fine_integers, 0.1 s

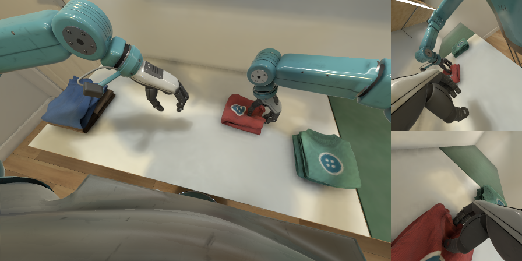R 518 -163 20, 2 18 -98, -10 -98 -19, 40, tips 16 18 125, 21 73 125, 5 74 125. L 400 140 142, 0 0 -100, -28 96 0, 37, tips 15 -21 124, 21 -73 125, 4 -73 125. Base. Head 12 62. Camera 179 13 452, 46 10 -88, 21 -98 0
51775,-16346,1958,-29519,1494,-163,4033,1558,1826,12459,2134,7335,12533,453,7382,12495,39998,13969,14208,-4430,31077,-9,3674,1532,-2096,12432,2106,-7278,12538,409,-7261,12497,0,0,0,2102,10824

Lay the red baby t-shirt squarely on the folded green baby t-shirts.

51831,-16056,1978,-29233,1503,-170,3247,1558,2275,12459,2135,6838,12533,453,6982,12495,40000,13970,14206,-4430,31077,-9,3662,1530,-2107,12433,2109,-7272,12540,413,-7255,12501,0,-1,0,2098,10817
